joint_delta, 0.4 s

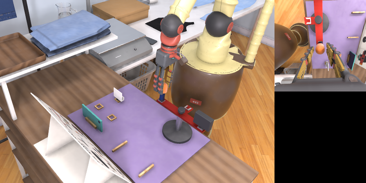R joints 17 -7 34 111 0 42 94, 431 -121 1032, 0 0 -100, 93 -36 0, 50. Torso joints 259. Camera 1341 134 1741, -72 -30 -62, -42 91 5

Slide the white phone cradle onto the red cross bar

R500496496500500508500503
